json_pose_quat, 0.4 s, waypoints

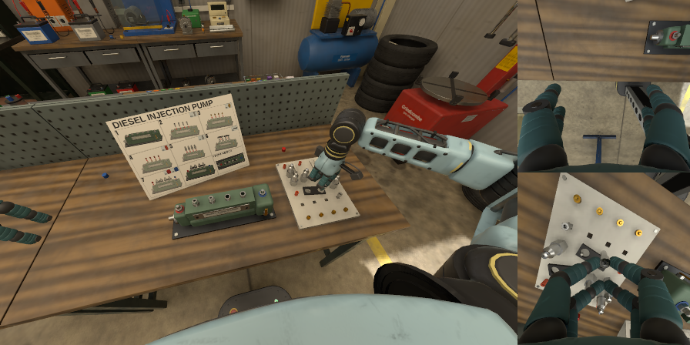R 408 -294 121, 0 0 -100, -45 89 0, 9, tips 19 -11 131, 19 14 131, -19 7 128, -19 -6 128. L 315 397 306, 0 0 -100, 0 -100 0, 112, tips 19 66 131, 19 -66 131, -19 -66 131, -19 66 131. Base. Head -13 52. Camera 126 -17 594, 61 -14 -78, -22 -98 0
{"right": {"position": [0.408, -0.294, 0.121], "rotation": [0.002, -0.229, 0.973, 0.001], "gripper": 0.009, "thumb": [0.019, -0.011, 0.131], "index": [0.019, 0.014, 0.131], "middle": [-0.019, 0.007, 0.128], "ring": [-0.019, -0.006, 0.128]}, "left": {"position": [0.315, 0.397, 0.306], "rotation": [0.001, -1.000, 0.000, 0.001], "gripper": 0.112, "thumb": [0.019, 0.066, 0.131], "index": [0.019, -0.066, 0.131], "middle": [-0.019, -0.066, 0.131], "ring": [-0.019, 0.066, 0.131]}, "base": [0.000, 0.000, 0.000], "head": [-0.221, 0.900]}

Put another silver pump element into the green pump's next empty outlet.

{"right": {"position": [0.427, -0.128, 0.173], "rotation": [0.001, -0.110, 0.994, 0.001], "gripper": 0.000, "thumb": [0.019, -0.001, 0.127], "index": [0.019, -0.001, 0.125], "middle": [-0.019, 0.000, 0.125], "ring": [-0.019, 0.000, 0.125]}, "left": {"position": [0.316, 0.398, 0.306]}}
